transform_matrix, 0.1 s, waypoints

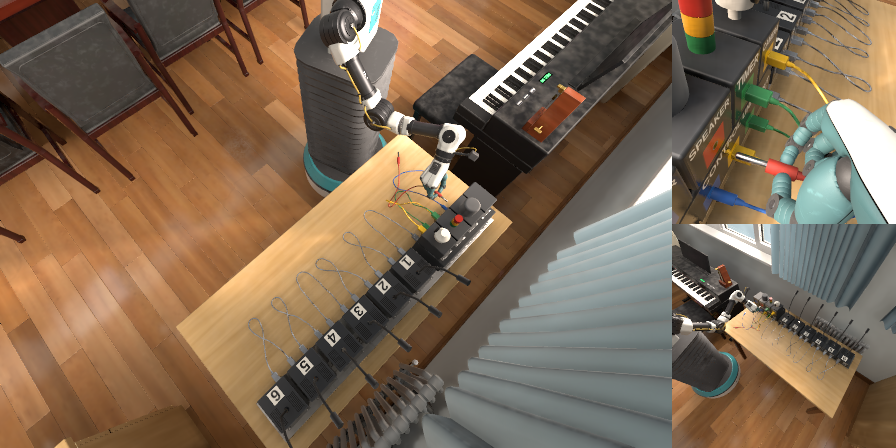R 556 -419 113, 38 -15 -91, -36 -93 0, 1, tips 18 35 106, 19 57 108, 7 45 63, -10 42 56, -22 42 51. Base. Camera 453 -1048 1199, -16 31 -94, 89 45 0
matrix: 0.850 -0.361 0.384 0.556 -0.328 -0.933 -0.150 -0.419 0.412 0.002 -0.911 0.113; gripper: 0.001; thumb: 0.018 0.035 0.106; index: 0.019 0.057 0.108; middle: 0.007 0.045 0.063; ring: -0.010 0.042 0.056; little: -0.022 0.042 0.051
base: 0.000 0.000 0.000

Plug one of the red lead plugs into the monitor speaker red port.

matrix: 0.848 -0.361 0.387 0.562 -0.328 -0.933 -0.152 -0.421 0.416 0.002 -0.909 0.113; gripper: 0.000; thumb: 0.019 0.044 0.102; index: 0.021 0.047 0.102; ring: -0.010 0.041 0.057; little: -0.021 0.041 0.052
base: 0.000 0.000 -0.001
